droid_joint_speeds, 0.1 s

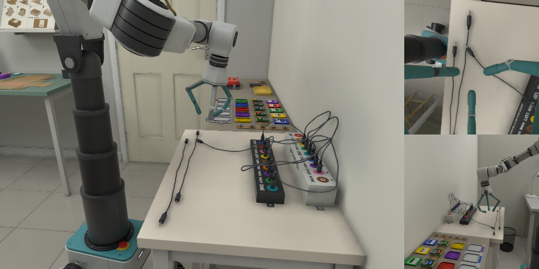R joints 61 16 -92 105 72 -86 102, 386 91 92, -20 4 -98, 96 -21 -20, 47, tips 0 -30 168, 26 15 168, -26 15 168. Torso joints 514. Base. Camera 611 -817 426, -24 90 -38, 97 25 0

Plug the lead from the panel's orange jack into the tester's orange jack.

[-0.30, -0.04, 0.00, -0.25, -0.03, 0.29, 0.41, 0.73, 0.000, 0.000, 0.000, 0.000, 0.000, 0.000, 0.000, 0.000, 0.000, -0.004, 0.000, 0.000, 0.00]
